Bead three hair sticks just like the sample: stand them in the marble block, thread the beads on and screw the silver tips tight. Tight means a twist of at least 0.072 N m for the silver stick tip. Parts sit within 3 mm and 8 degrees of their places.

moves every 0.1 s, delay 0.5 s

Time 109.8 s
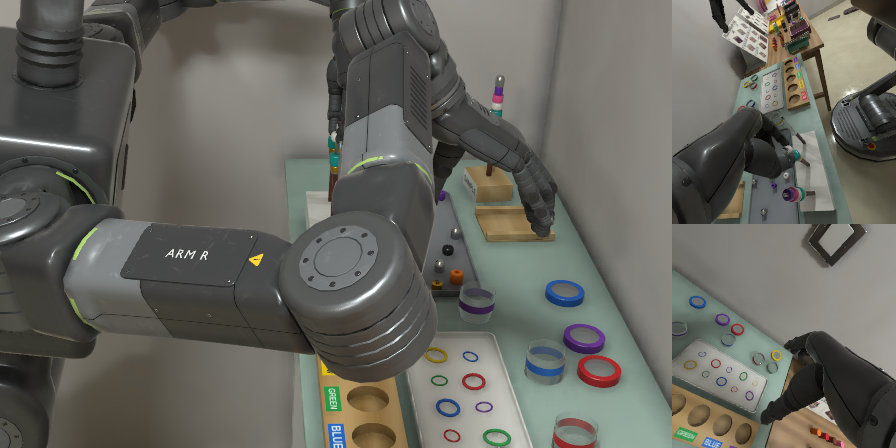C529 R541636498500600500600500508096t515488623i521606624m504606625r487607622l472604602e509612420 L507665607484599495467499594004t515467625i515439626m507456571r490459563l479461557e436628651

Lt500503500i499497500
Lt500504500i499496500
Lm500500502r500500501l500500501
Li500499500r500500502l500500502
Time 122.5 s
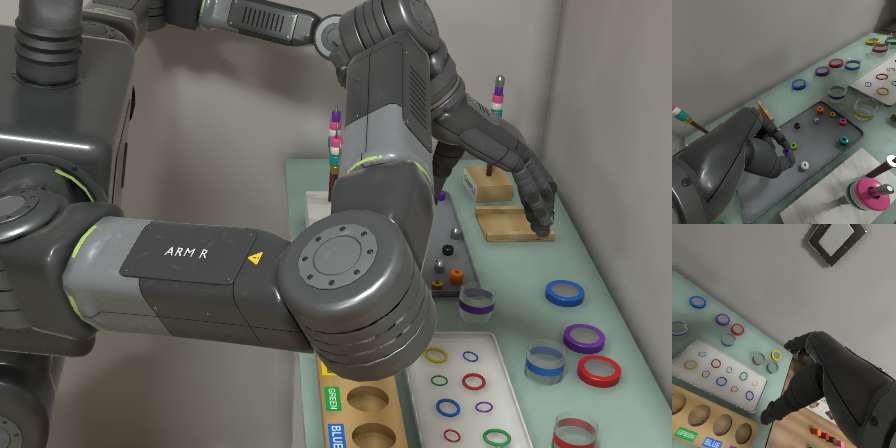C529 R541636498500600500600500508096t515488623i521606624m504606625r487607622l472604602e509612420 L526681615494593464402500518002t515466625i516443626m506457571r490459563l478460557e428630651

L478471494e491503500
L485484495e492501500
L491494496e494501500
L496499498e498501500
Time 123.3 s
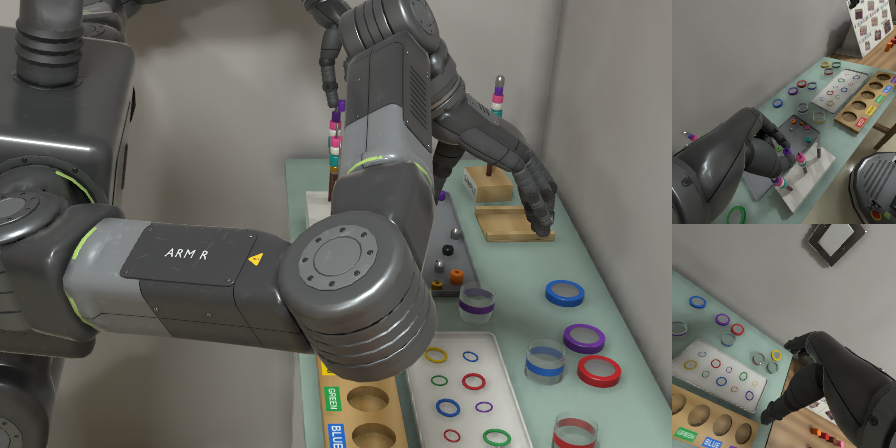C529 R541635498500600500600500508096t515488623i521606624m504606625r487607622l472604602e509612420 L508653610487593465406500534002t515466625i516443626m506457571r490459563l478460557e418629651

hold
L500501495
L500503492
L499505490
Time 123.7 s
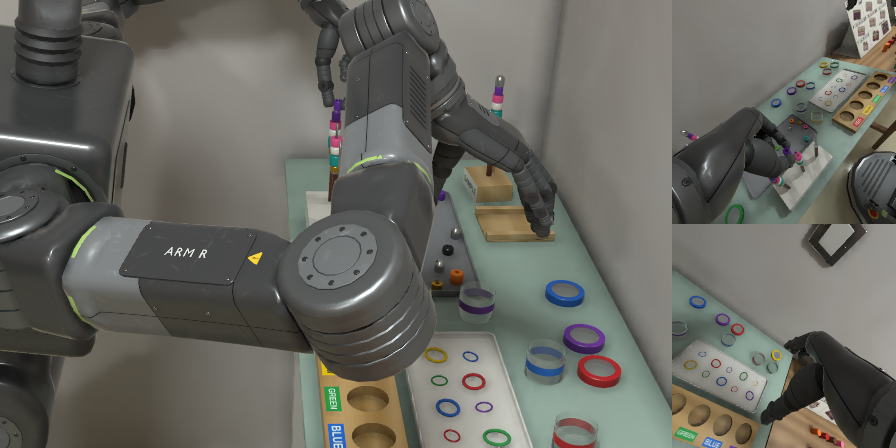C529 R541636498500600500600500508096t515488623i521606624m504606625r487607622l472604602e509612420 L507653610487593465406500535002t515466625i516443626m506457571r490459563l478460557e418630651

L499506492
L499507495
L500508497
L499510499
L499510499
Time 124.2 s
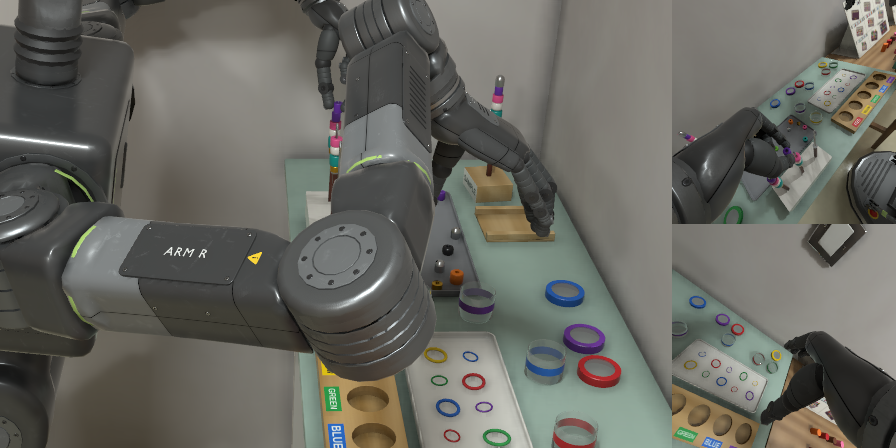C529 R541636498500600500600500508096t515488623i521606624m504606625r487607622l472604602e509612420 L507653609487593465406500535002t515466625i516443626m506457571r490459563l478460557e418630651

L499510499
L500508499t500497499i500502499
L500506499t500499500i500501500
Lt500501500i500499500
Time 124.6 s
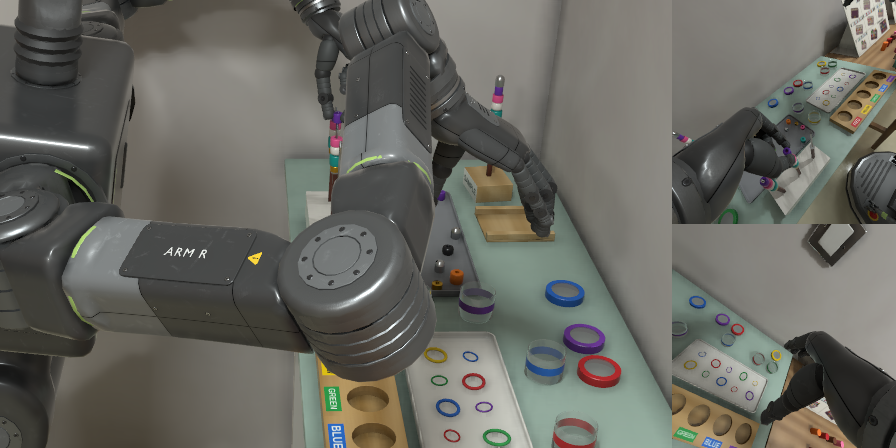C529 R541636498500600500600500508096t515488623i521606624m504606625r487607622l472604602e509612420 L507657607487593465406500535002t515466625i516443626m506457571r490459563l478460557e417630650

L499500499t500502500i500499500
Lt500502500i500498500
Lt500503500i499497500
Lt500505500i499494500m500500501r500500501l500500501
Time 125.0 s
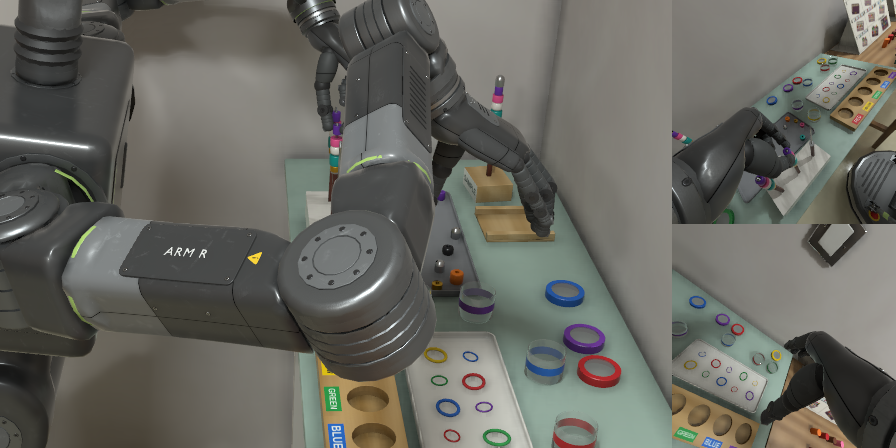C529 R541636498500600500600500508096t515488623i521606624m504606625r487607622l472604602e509612420 L507661607487593465406500535002t515466625i516442626m506457571r490459563l478460557e417630650

Lt500502500m500500502r500500502
Lm500500502l500500501
Lt500499500i500499500m500500502r500500502l501500501
Li500500499r500501501
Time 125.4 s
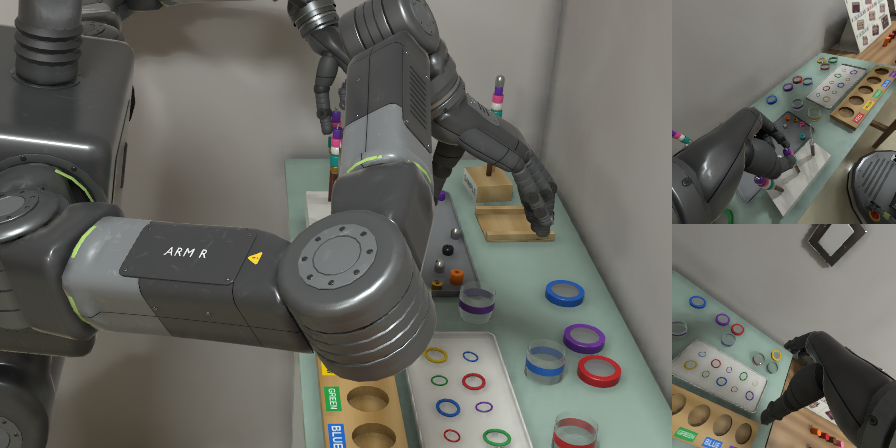C529 R541636498500600500600500508096t515488623i521606624m504606625r487607622l472604602e509612420 L507662607487593465406500535004t515468625i516441626m506457571r490459563l478460557e417630650

L499496499r500501501
L500491499t500499500l500501501
L504482495
L510474490500499500500t500500499
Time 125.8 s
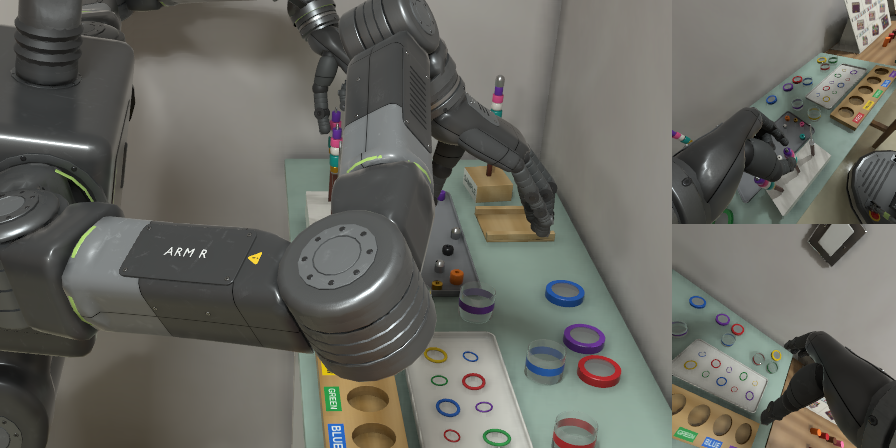C529 R541636498500600500600500508096t515488623i521606624m504606625r487607622l472604602e509612420 L507662607487593465406500535010t515471625i515436626m506457574r490459565l478460558e416630650

L520470481t500501499i500498500
L530471473500498500500t500502500
L537476466500497500500
L540482464500496500500
L541489463500496500500
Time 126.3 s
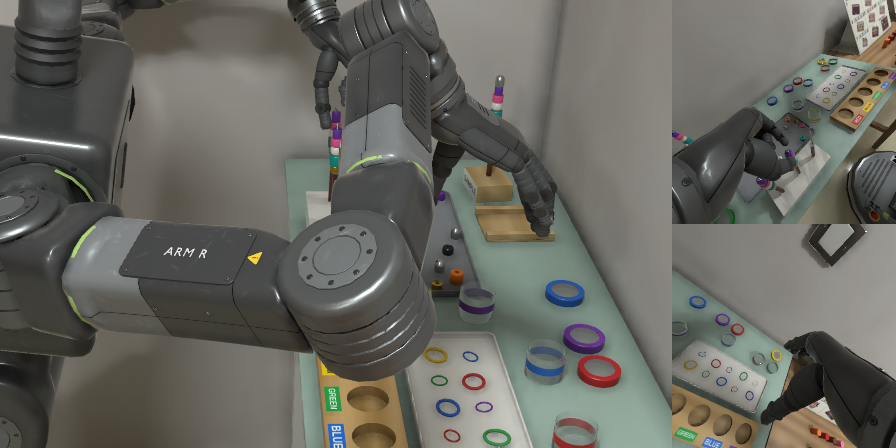C529 R541636498500600500600500508096t515488623i521606624m504606625r487607622l472604602e509612420 L508657606487593465406500535009t515470625i515436625m507456574r490460566l478461559e420629651

L542495462500496500500e551488489
L537503466e543491488
L529510473501498499500
L518515482500498499500
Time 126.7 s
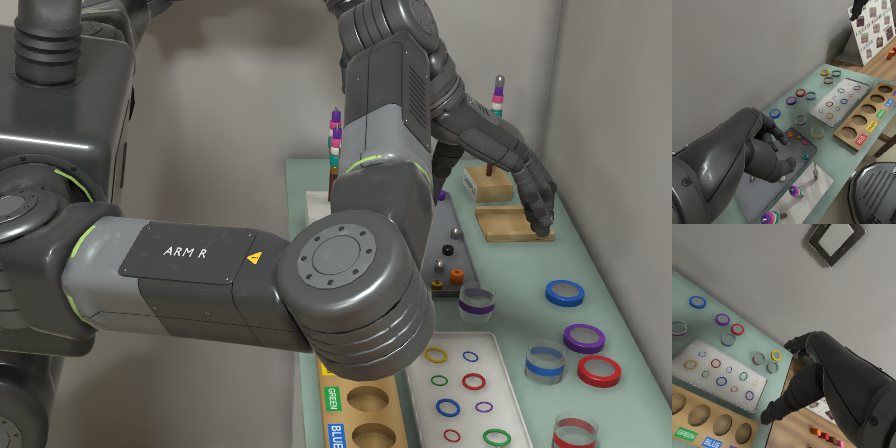C529 R541636498500600500600500508096t515488623i521606624m504606625r487607622l472604602e509612420 L518648598488593465405500533011t515472624i515435625m507456574r490460566l478461559e433627651

L509514490
L502509497
L500504499
hold
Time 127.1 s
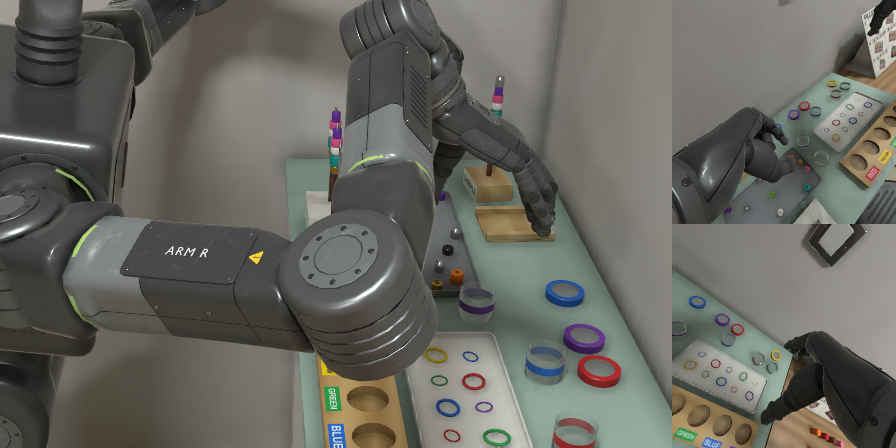C529 R541636497500600500600500508096t515488623i521606624m504606625r487607622l472604602e509612420 L537647583489593464404499528012t515472624i515435625m507456574r490460566l478461559e456623647

L499499499
hold
hold
hold
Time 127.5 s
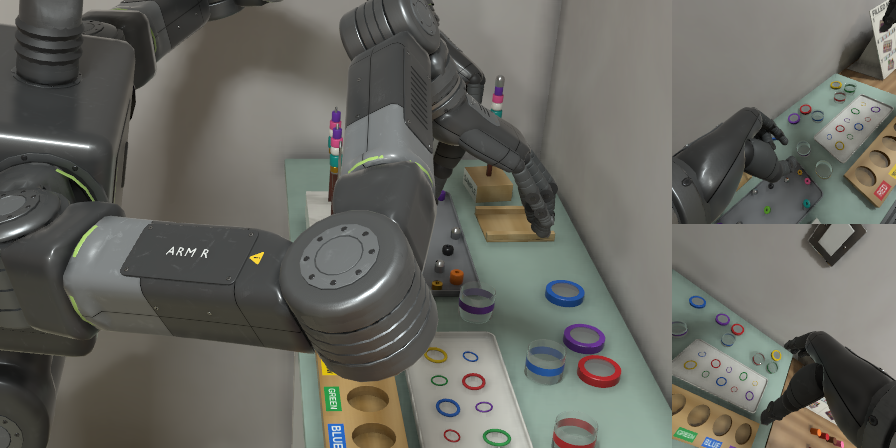C529 R541636498500600500600500508096t515488623i521606624m504606625r487607622l472604602e509612420 L540652579490593464404500527012t515472624i515435625m507456574r490460566l478461559e458625646

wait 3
Le499492500
Le497484500
L499498499e497480500
Re500500500 Le496481499
Re500500500 Le497482498
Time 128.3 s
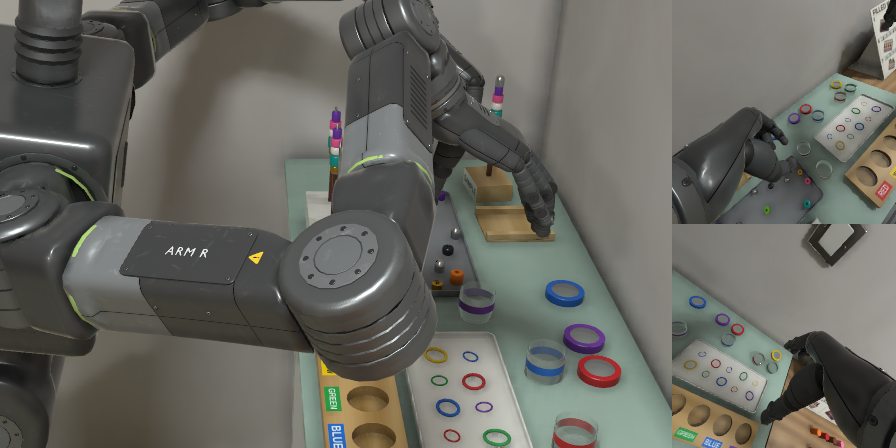C529 R541636498500600500600500508096t515488623i521606624m504606625r487607622l472604602e509612420 L540652579490593464404500527012t515472624i515435625m507456574r490460566l478461559e458625646

Le496481498
Le497481497
Le497479496
Le498479495
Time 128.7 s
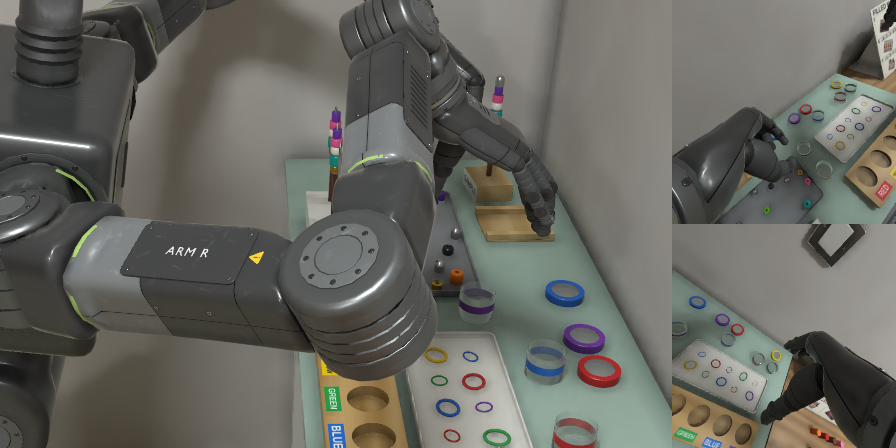C529 R541636497500600500600500508096t515488623i521606624m504606625r487607622l472604602e509612420 L540652580490593464404500527012t515472624i515435625m507456574r490460566l478461559e456618646

L499498498e499479494
Le499478493
Le498476492
Le498475491
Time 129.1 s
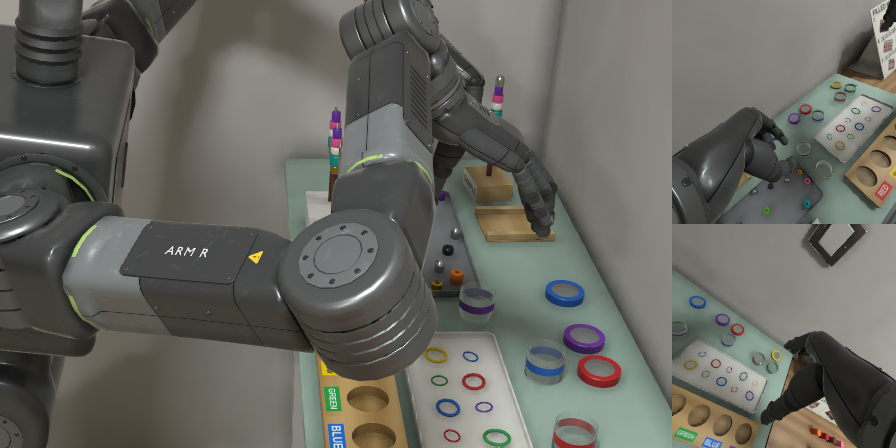C529 R541636498500600500600500508096t515488623i521606624m504606625r487607622l472604602e509612420 L540652580490593464404500527012t515472624i515435625m507456574r490460566l478461559e455611645

Le498475490
L499499499
hold
hold
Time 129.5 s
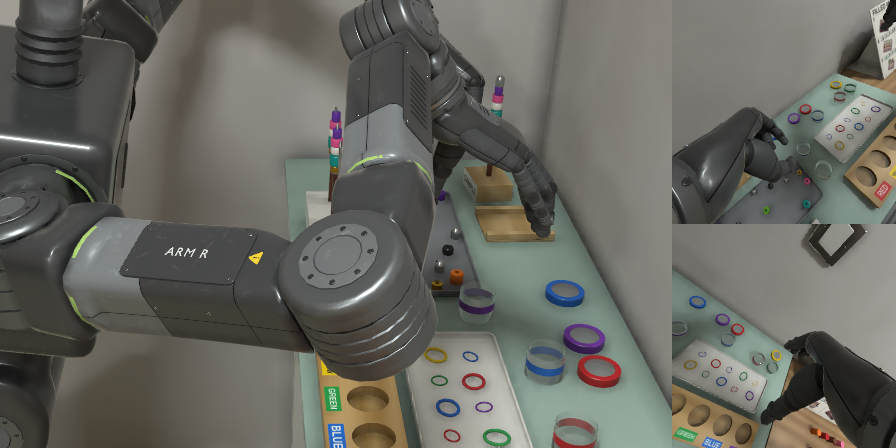C529 R541636498500600500600500508096t515488623i521606624m504606625r487607622l472604602e509612420 L540652579490593464404500527012t515472624i515435625m507456574r490460566l478461559e454602643

hold
L499504499
L499510499501501500500
L499522499502502499500e506513504
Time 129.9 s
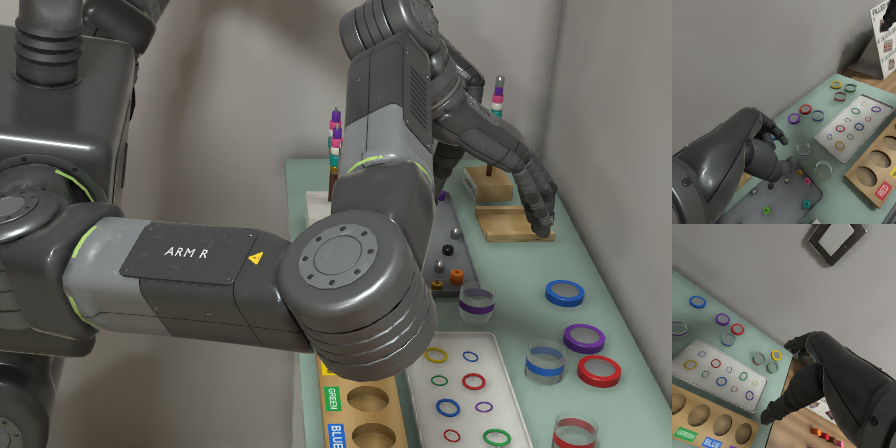C529 R541636497500600500600500508096t515488623i521606624m504606625r487607622l472604602e509612420 L540652579490593464404500526012t515472624i515435625m507456574r490460566l478461559e453596640

L499532500504503499500e508521506
L499544500506505498500e511528507
L499551499508508496500e514530505
L500554499510509495500e516531503
L499555499510509496500e516532502
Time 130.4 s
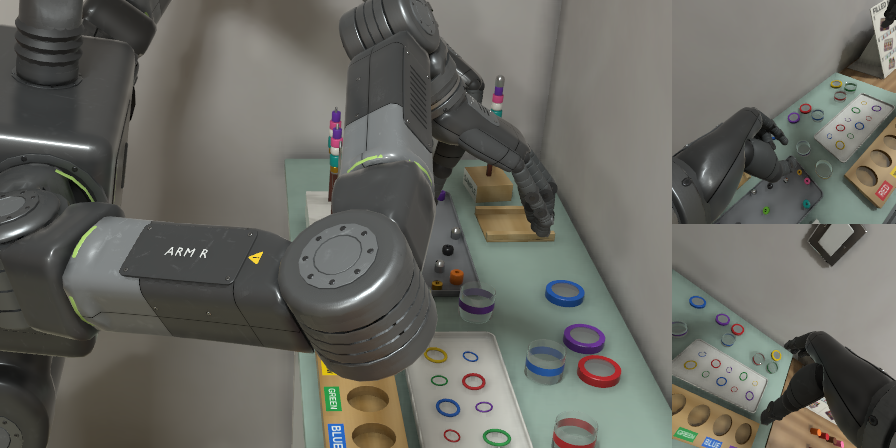C529 R541636498500600500600500508096t515488623i521606624m504606625r487607622l472604602e509612420 L540655580490593465404500527012t515472624i515435625m507456574r490460566l478461559e455597641

Re500500500 L499550499508507497500e513530501
Re500500501 L499540499505504497500e509526501
L499528499e506518500
L499516499501501499500e502513501
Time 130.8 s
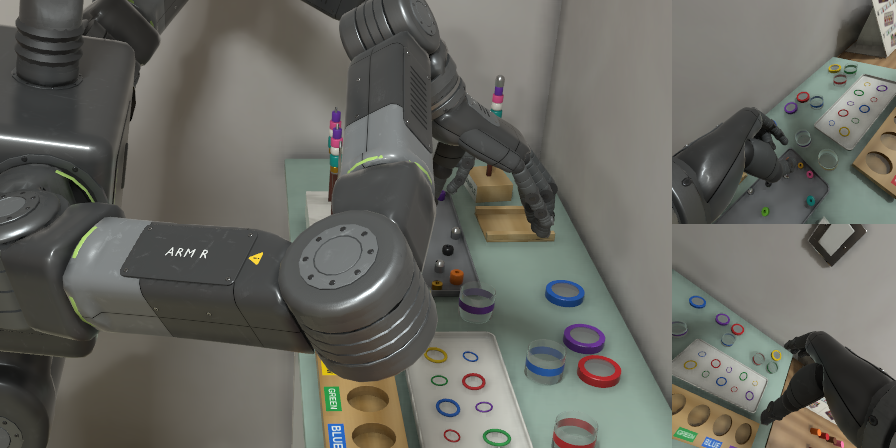C529 R541636498500600500600500508096t515488623i521606624m504606625r487607622l472604602e509612420 L541673580490596474406500535012t515472624i515435625m507456574r490460566l478461559e460609643

L499508499
hold
hold
hold
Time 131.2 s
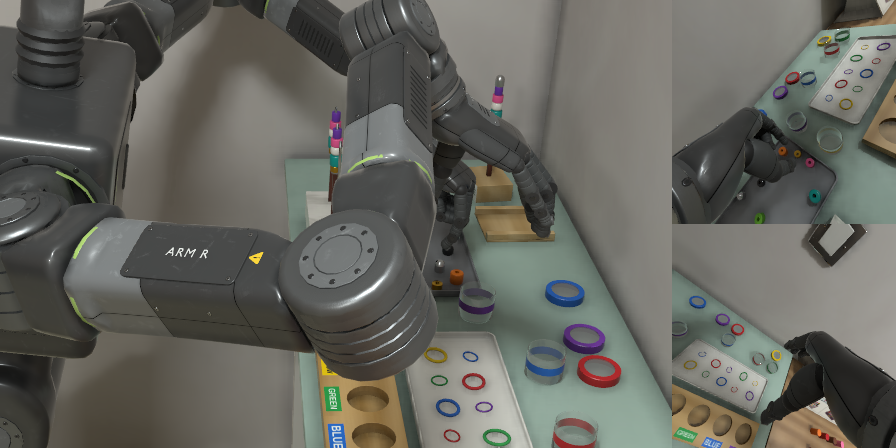C529 R541636498500600500600500508096t515488623i521606624m504606625r487607622l472604602e509611420 L541692580492598484410500543012t515472624i515435625m507456574r490460566l478461559e464619643

L501501498
L504505496
L506511495500499500500
L506515495
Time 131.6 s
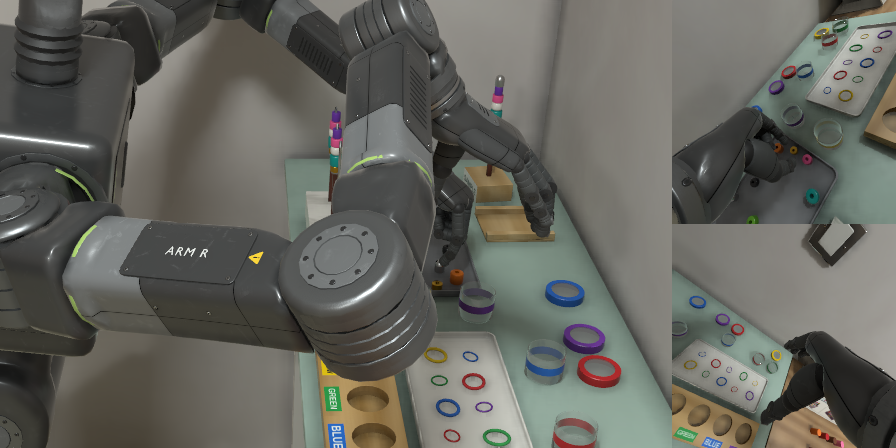C529 R541636498500600500600500508096t515488623i521606624m504606625r487607622l472604602e509612420 L541695580492599485410500544012t515472624i515435625m507456574r490460566l478461559e464621643

L503514497
L500509498
L499505499e500507501
L498505500e498509502
L497505501
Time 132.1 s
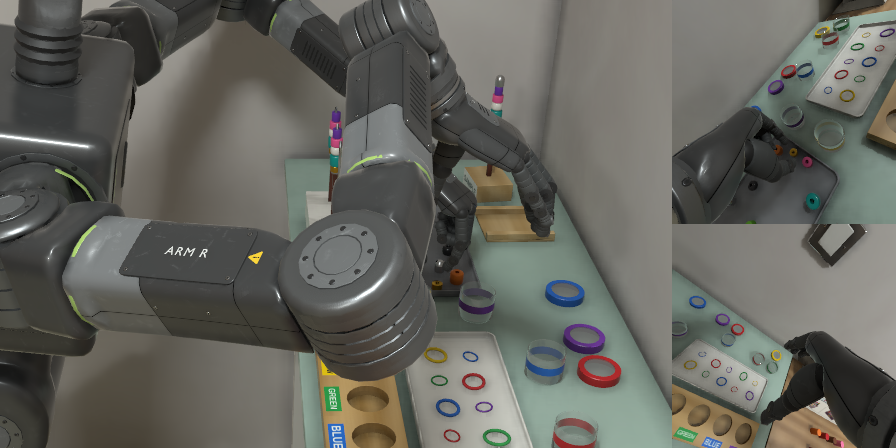C529 R541636497500600500600500508096t515488623i521606624m504606625r487607622l472604602e509612420 L543698579492598485410500543012t515472624i515435625m507456574r490460566l478461559e468622641

L498504501t501496500i500501500
L498503500t500494500i500504500
L499502499
Lt500495500i500504500
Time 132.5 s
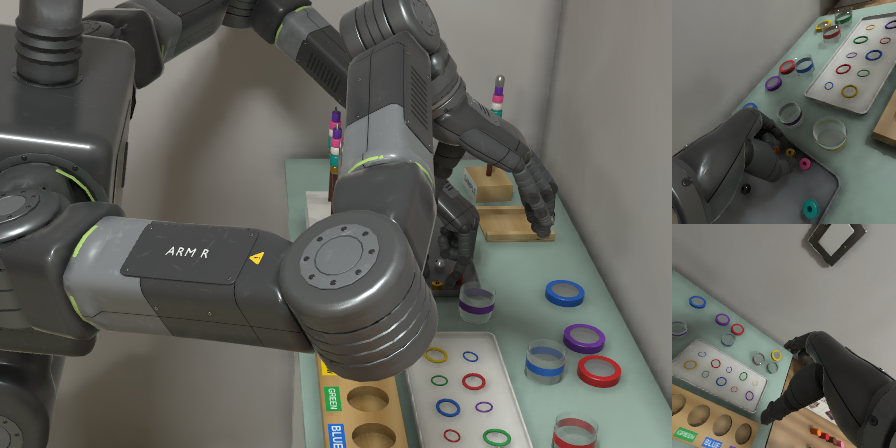C529 R541636497500600500600500508096t515488623i521606624m504606625r487607622l472604602e509612420 L543702578492598484410500543012t515472624i515435625m507456574r490460566l478461559e468625641

L500500499t500495500i500504500
L501500499t500495500
Lt500497499i500501500
L501500499i500501499m500500499r500500499l501500499
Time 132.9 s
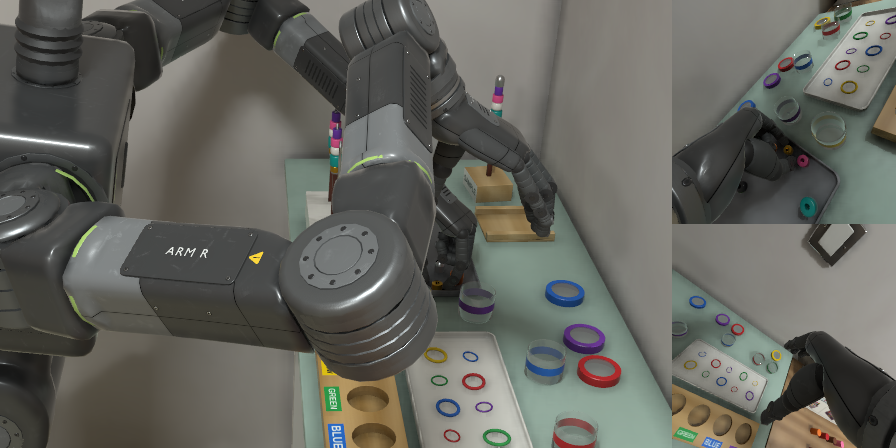C529 R541636498500600500600500508096t515488623i521606624m504606625r487607622l472604602e509612420 L543704579492598485410500543006t515468625i515437625m507457574r490460566l478461559e468626642

L500500499m500500498r500500498
Ll500500498
hold
hold
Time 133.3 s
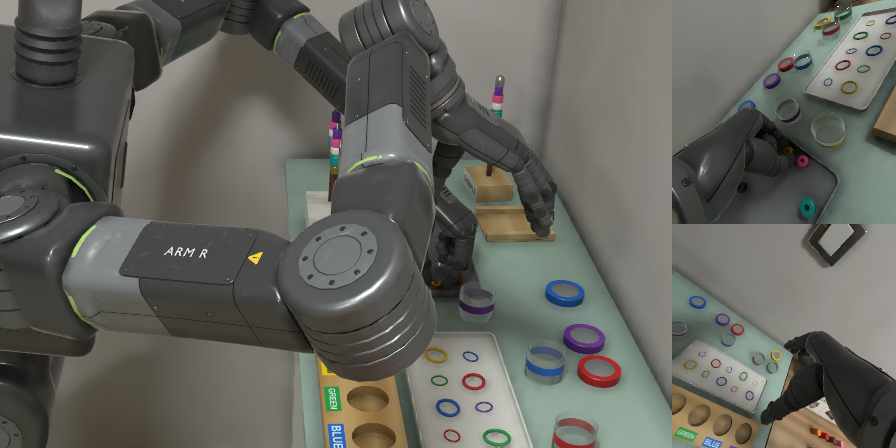C529 R541636497500600500600500508096t515488623i521606624m504606625r487607622l472604602e509612420 L543704579492599485410500543003t515466625i515439626m507457574r490460566l478461559e469626641

L499494499
L498487499
L495476501
L489467504
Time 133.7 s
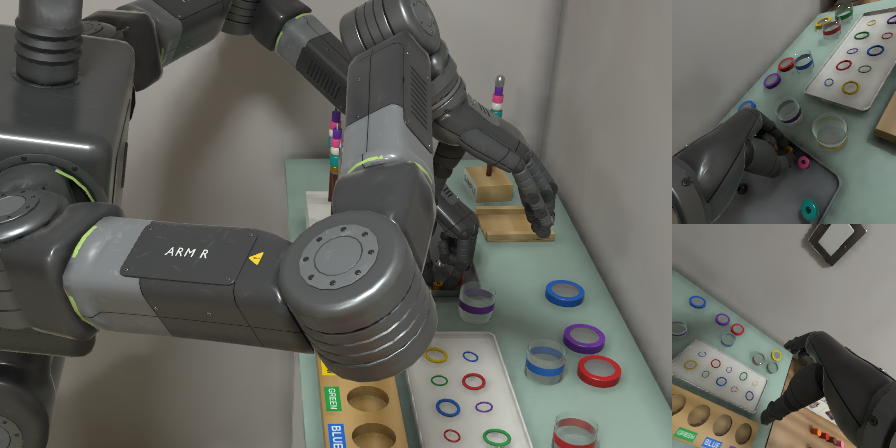C529 R541636497500600500600500508096t515488623i521606624m504606625r487607622l472604602e509612420 L543704579492598485410500543003t515466625i515439625m507456572r490460564l479461558e469626641

L481458508
L474452512
L470450514
L468450514
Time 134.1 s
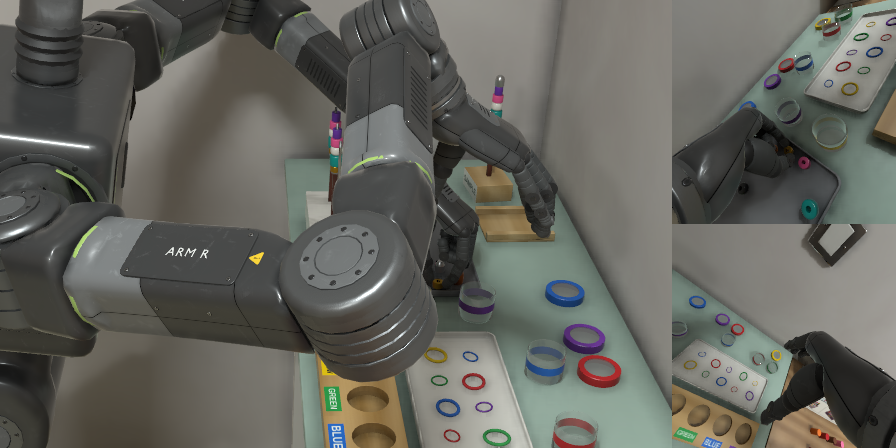C529 R541636498500600500600500508096t515488623i521606624m504606625r487607622l472604602e509612420 L543702579492598485410500543003t515465624i515439625m507456572r490460564l478461557e467625642

L466450514
L466451515500501500500
L465452515
L465454515
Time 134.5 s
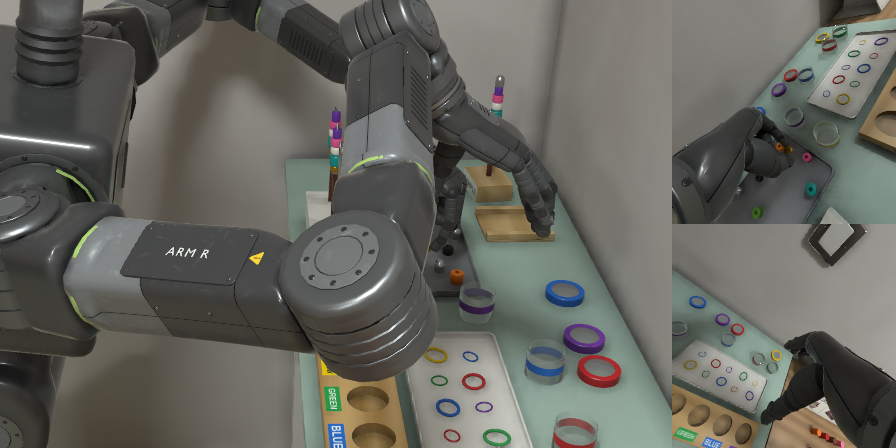C529 R541636498500600500600500508096t515488623i521606624m504606625r487607622l472604602e509612420 L535685582493599485410500543003t515465624i515439625m507456572r490460564l478461557e453622647

L468462514
L473472512
L481484507
L489494504
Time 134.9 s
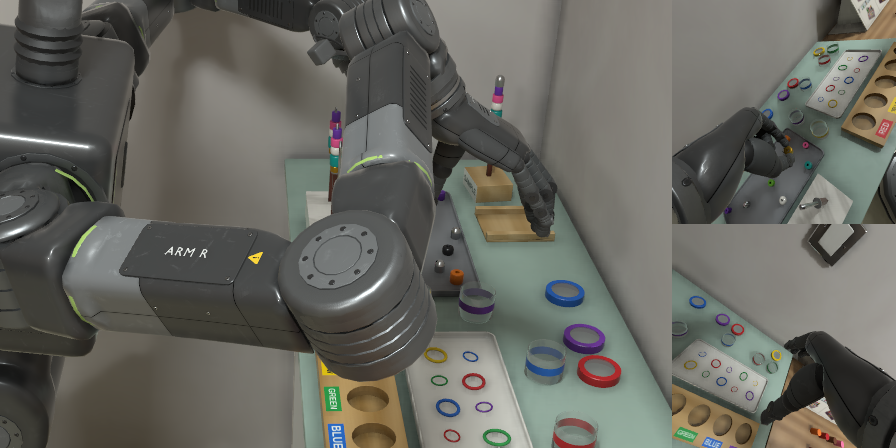C529 R541636498500600500600500508096t515488623i521606624m504606625r487607622l472604602e509612420 L522666588494599484410501543003t515465624i515439625m507456572r490460564l478461557e437624651

L495500501
hold
L499499499
hold
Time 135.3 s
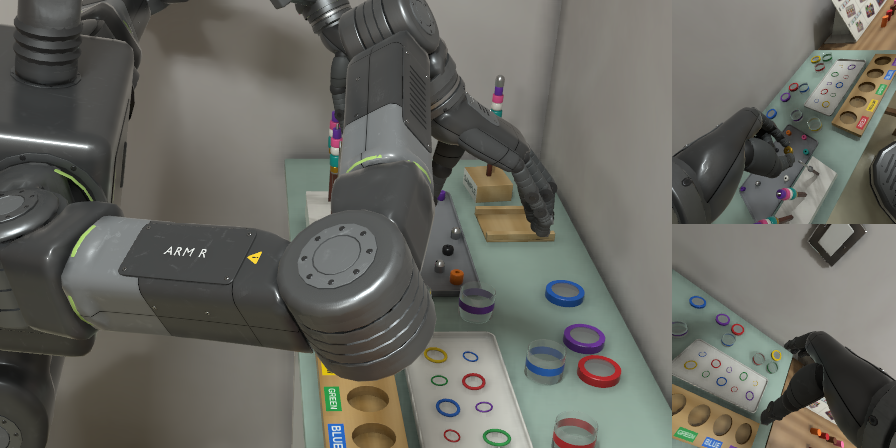C529 R541636498500600500600500508096t515488623i521606624m504606625r487607622l472604602e509612420 L511653593494599484410501543003t515465624i515439625m507456572r490460564l478461557e428628651

hold
L498501496
L496504494
L496506494
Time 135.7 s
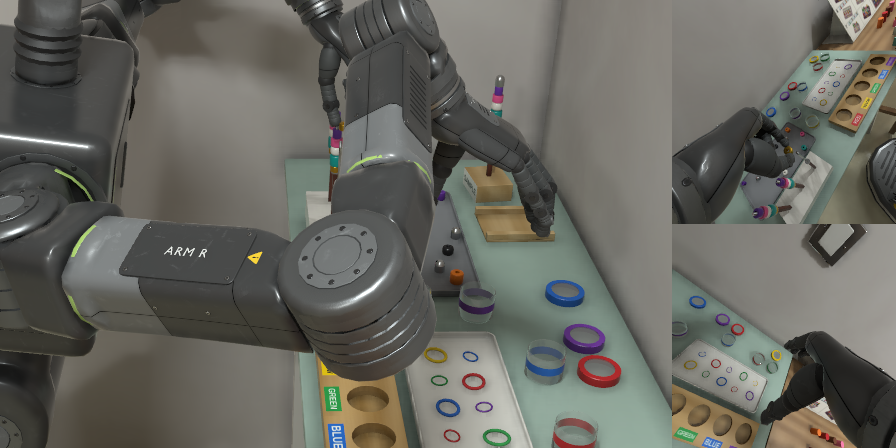C529 R541636498500600500600500508096t515488623i521606624m504606625r487607622l472604602e509612420 L509653594493598484410500543003t515465624i515439625m507456572r490460564l478461557e427628651

L498507496
L499508497
L499509498
L499510499
L499513499
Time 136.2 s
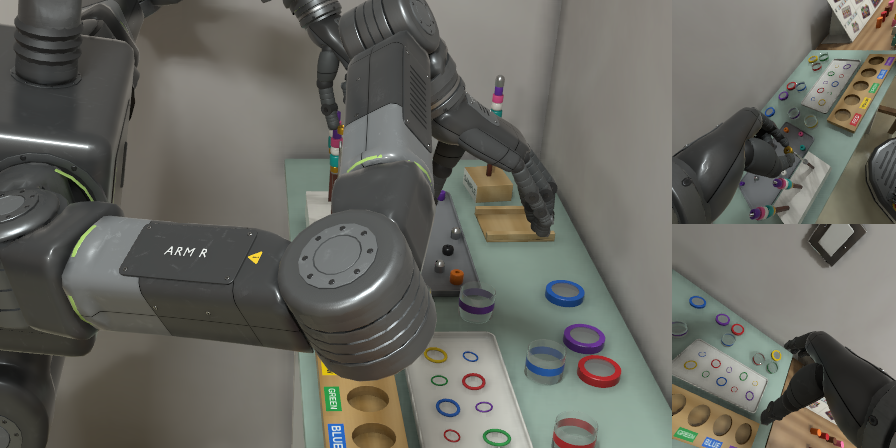C529 R541636498500600500600500508096t515488623i521606624m504606625r487607622l472604602e509612420 L508655593493598484410500543003t515465624i515439625m507456572r490460564l478461557e426629651

L499521499
L499527499501499500500
L499529499
L499524499
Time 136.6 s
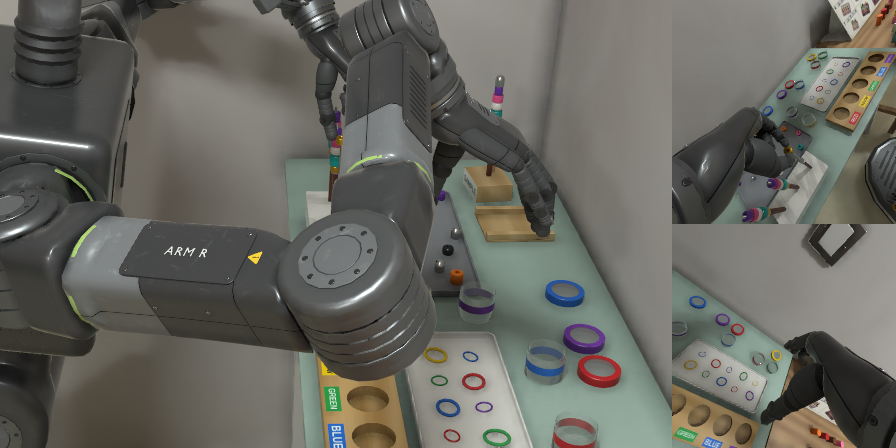C529 R541636498500600500600500508096t515488623i521606624m504606625r487607622l472604602e509612420 L508659593493598484410500543003t515465624i515439625m507456572r490460564l478461557e425629651

L499517499e497505499
L499511499t501499500m500500499e499504499
L500505499i500501500e500503499
L500501499t500501500i500499500m500500501
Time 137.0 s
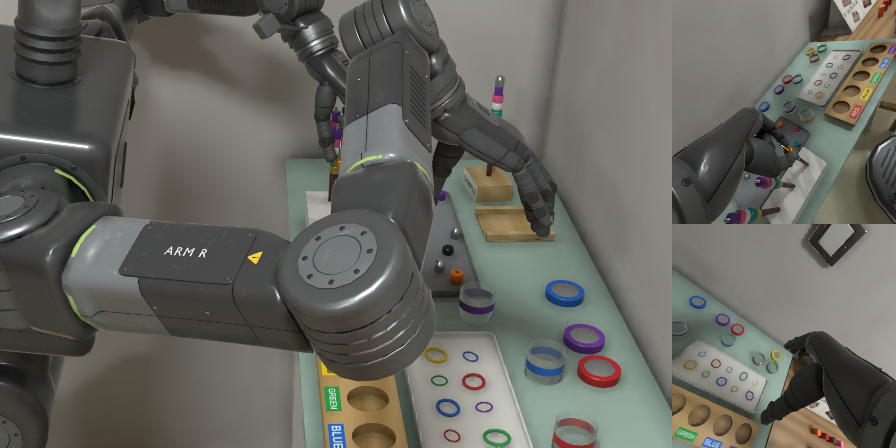C529 R541636498500600500600500508096t515488623i521606624m504606625r487607622l472604602e509612420 L508668593492599485410500543003t515465624i515439625m507456572r490460564l478461557e424631651

Li500498500m500500501
Lt500502500i500498500
Lt500503500i500497500
Lt500504500r500500501l500500501
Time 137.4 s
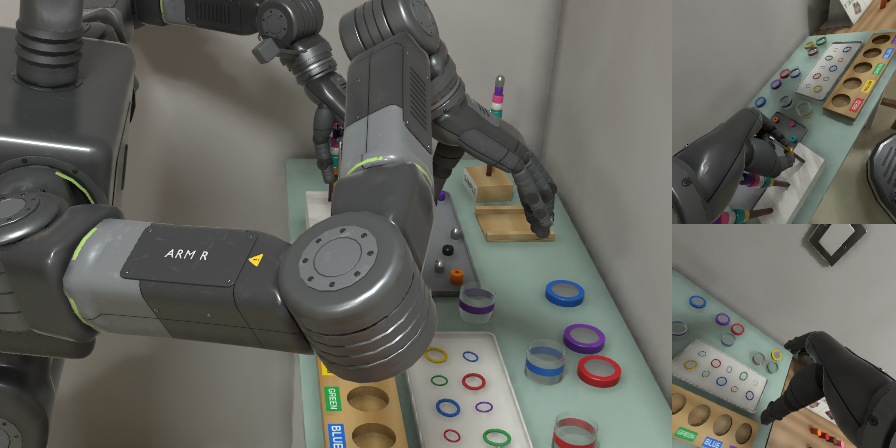C529 R541636498500600500600500508096t515488623i521606624m504606625r487607622l472604602e509612420 L508674593493599485410500543003t515466625i515439625m507456572r490460564l478461557e423632651

Li500499500m500500501
Lr500500502l500500502
Ll501500501
L499497499l501500501
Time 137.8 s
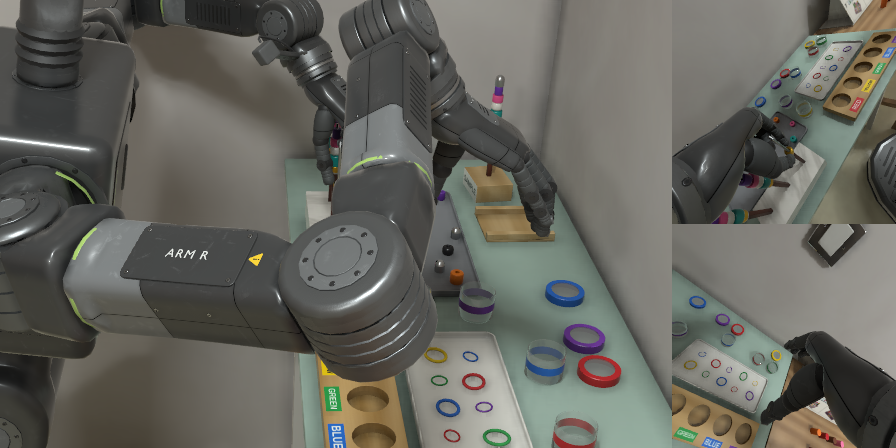C529 R541636498500600500600500508096t515488623i521606624m504606625r487607622l472604602e509612421 L508674593493599485410500543006t515468625i516437625m507456573r490460564l478461557e423632651

L499492499m500500501
L499481499
L500469499i499500500
L501460498500502500500t500503500i499497500
L502456498499504501500
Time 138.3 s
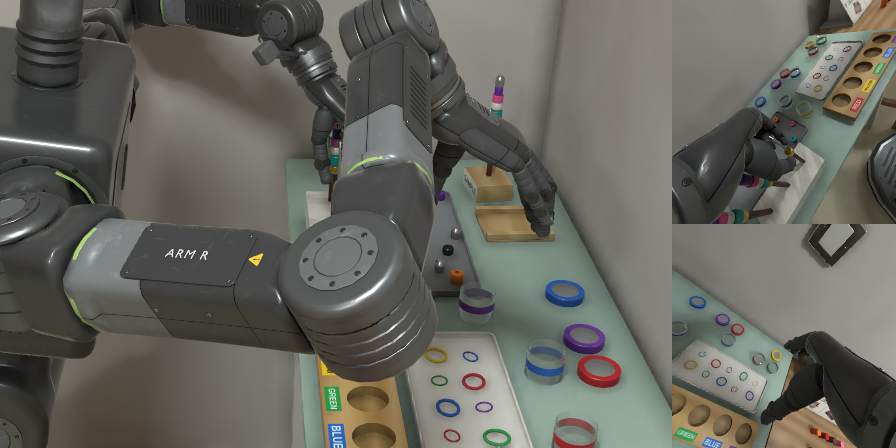C529 R541636498500600500600500508096t515488623i521606624m504606625r487607622l472604602e509612421 L508674593493599485410500543010t515471625i516436625m507456573r490460566l479461559e423632651

L506462497499506501500
L511475497499508502500e521484499
L516492496499510502500e523484499
Re500498499 L518507495498513503500e523484498
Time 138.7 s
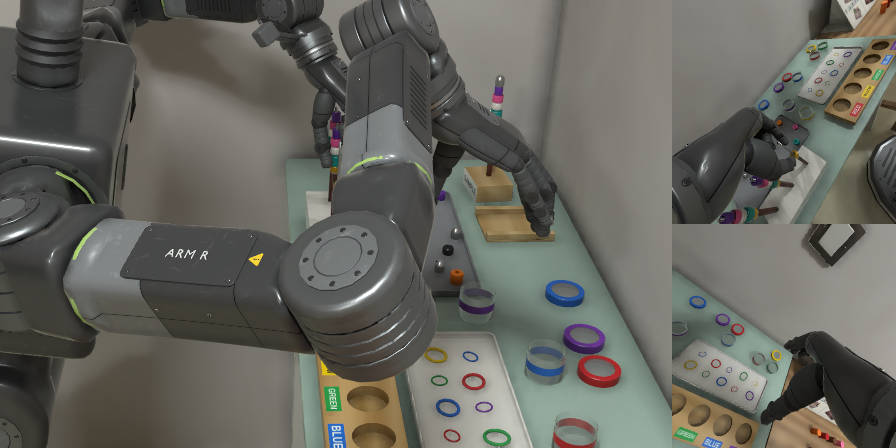C529 R541636498500600500600500508096t515488623i521606624m504606625r487607622l472604602e509612420 L508664593493599485410500543011t515471625i515435625m507456574r490460566l479461559e425631651

L518518495498516503500
L517522496497518503500
L515524496497519503500
L513524496497519503500
